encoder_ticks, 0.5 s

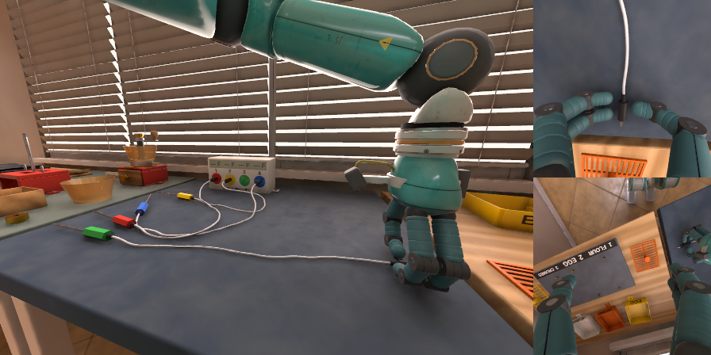R joints 140 81 -87 109 119 -97 -32, 444 -222 259, 0 0 -100, 0 100 0, 126, tips 0 -75 146, 12 74 147, -12 74 147. L joints 126 44 -103 107 -81 64 105, 443 33 5, -1 0 -100, 94 35 -1, 23, tips 0 21 129, 12 -19 131, -12 -19 131. Torso joints 390. Base. Head 37 12. Camera 171 56 169, 79 58 -21, 60 -80 0
3644,2971,1058,3286,3398,941,1689,126,0,-75,146,12,74,147,-12,74,147,3477,2547,872,3263,1128,2776,3244,23,0,21,129,12,-19,131,-12,-19,131,390,0,0,2048,2464,2183

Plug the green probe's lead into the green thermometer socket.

3643,2971,1058,3286,3398,941,1688,126,0,-75,146,12,74,147,-12,74,147,3470,2544,868,3261,1119,2769,3246,8,0,13,129,12,-10,131,-12,-10,131,390,0,0,2048,2463,2183
